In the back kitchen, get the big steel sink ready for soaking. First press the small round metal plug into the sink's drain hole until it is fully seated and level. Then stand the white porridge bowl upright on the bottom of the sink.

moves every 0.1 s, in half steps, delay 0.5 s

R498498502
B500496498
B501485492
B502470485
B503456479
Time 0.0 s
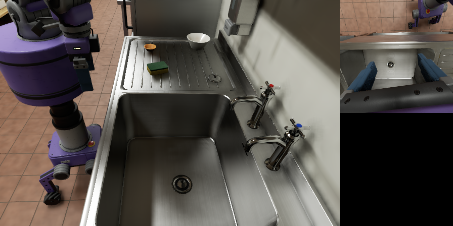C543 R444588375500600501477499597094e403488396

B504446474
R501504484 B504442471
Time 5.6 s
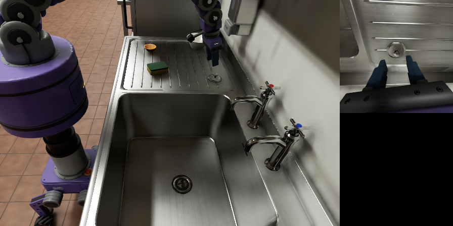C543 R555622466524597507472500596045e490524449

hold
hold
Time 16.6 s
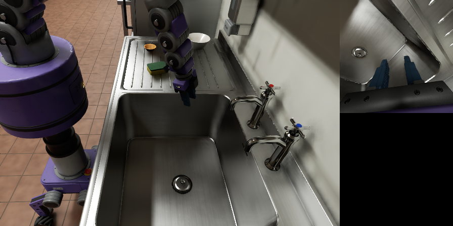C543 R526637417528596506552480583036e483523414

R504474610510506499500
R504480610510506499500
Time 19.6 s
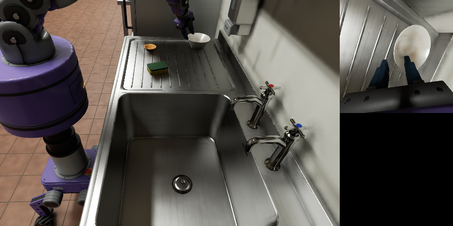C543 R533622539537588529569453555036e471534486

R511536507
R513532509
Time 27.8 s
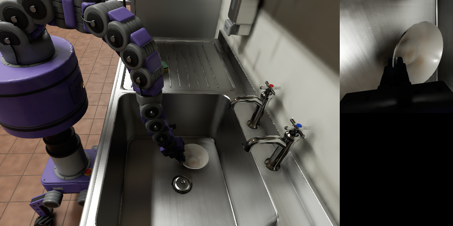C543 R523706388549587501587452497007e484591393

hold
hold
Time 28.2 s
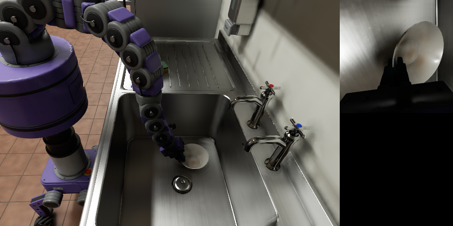C543 R522706388549587501587451497007e484591393

R500502500
R496496500500500498500
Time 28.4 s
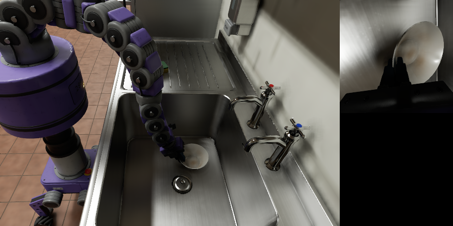C543 R522706388548588501587452497007e484591393

R490480499
R478458498
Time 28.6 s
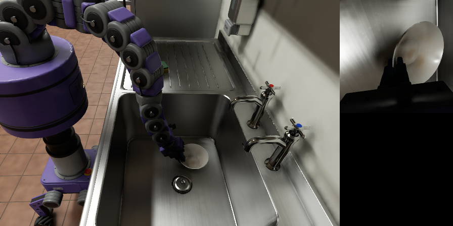C543 R522706388548587501587452497007e484591393

R466440498
R460424497500500502540
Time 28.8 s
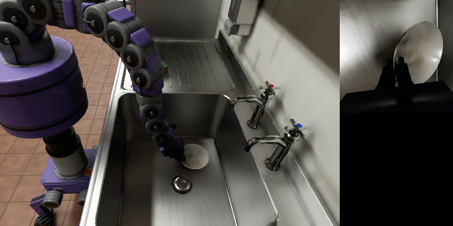C543 R523706388548588501588452497017e484591393

R462412501500500502540
R464408502500500500540e448422447
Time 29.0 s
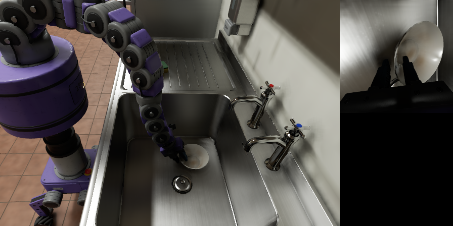C543 R522705388549587501587451497032e484591393

R466406508500500500540e450422445
R472402506500500500539e460420447
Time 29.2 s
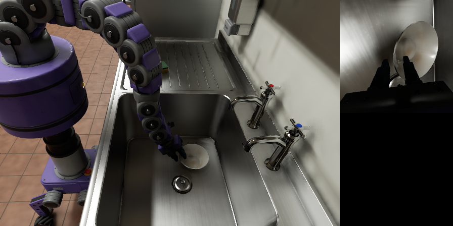C543 R519700388549587501587451497032e483587391

R470402506e469420454
R470406506
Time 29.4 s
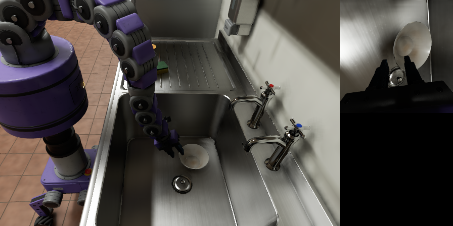C543 R515691388549587501587451497041e479579387

R474412506
R478424504
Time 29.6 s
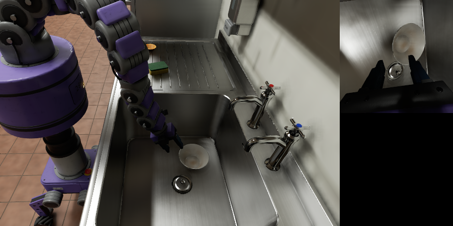C543 R512681389550587500587450497059e472570382

R480446503
R488466501
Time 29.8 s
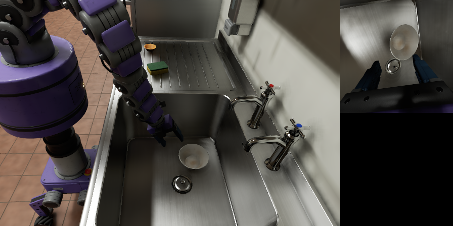C543 R509671390549587499587451497077e468561376

R492486503
hold
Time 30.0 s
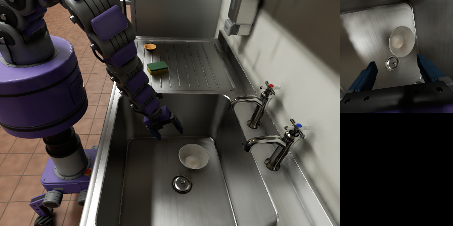C543 R506661390549587500587451497094e465552372

hold
hold
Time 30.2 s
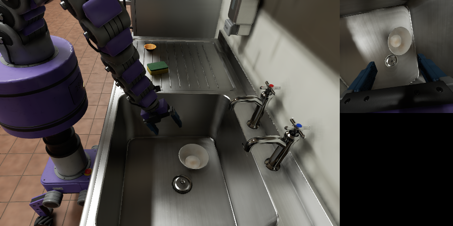C543 R504653391550587500587450497094e463544371

hold
R498496502
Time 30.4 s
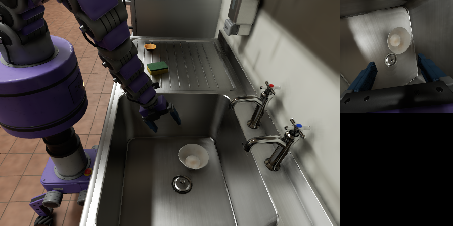C543 R503651391549587500587451497094e462541371

R500496504
hold
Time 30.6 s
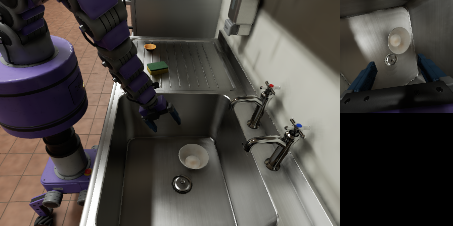C543 R503651391549587500587451497094e461540371

R498496502
hold
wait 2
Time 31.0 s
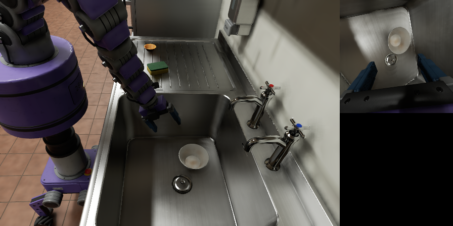C543 R503651391549587501587451497094e461540371

hold
hold
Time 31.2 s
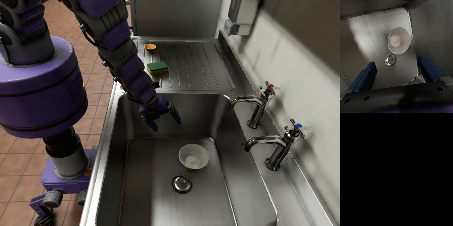C543 R503651391549587501587451497094e462540371

hold
hold
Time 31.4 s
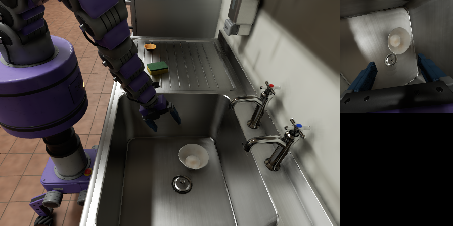C543 R503651391549587501587451497094e462540371

hold
hold
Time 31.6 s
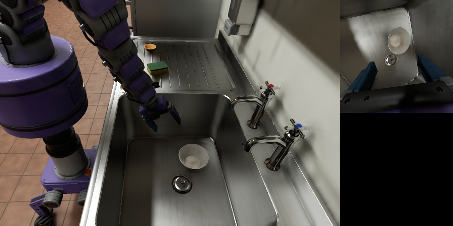C543 R503651391549587501587451497094e462540371

hold
hold
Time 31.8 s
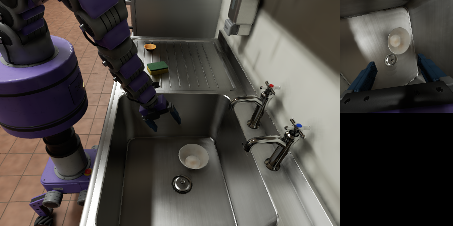C543 R503651391549587501587451497094e462540371

hold
hold
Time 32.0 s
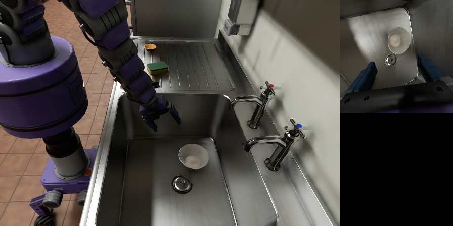C543 R503651391549587501587451497094e462540371

done
